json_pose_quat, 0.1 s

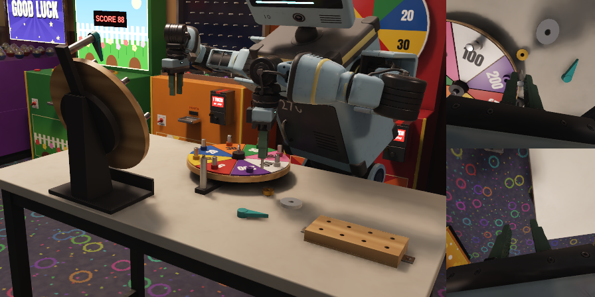R 302 -445 1005, 0 0 -100, 94 33 0, 34. L 474 170 955, 0 0 -100, 82 58 0, 13. Base. Camera 1312 956 1304, -64 -71 -29, -75 66 3
{"right": {"position": [0.302, -0.445, 1.005], "rotation": [0.000, 0.579, 0.815, 0.000], "gripper": 0.034}, "left": {"position": [0.474, 0.170, 0.955], "rotation": [0.000, -0.459, -0.888, -0.001], "gripper": 0.013}, "base": [0.000, 0.000, 0.000]}

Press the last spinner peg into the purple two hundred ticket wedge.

{"right": {"rotation": [0.000, 0.579, 0.815, 0.001]}, "left": {"position": [0.473, 0.135, 0.957], "rotation": [-0.001, -0.461, -0.887, 0.001], "gripper": 0.000}}
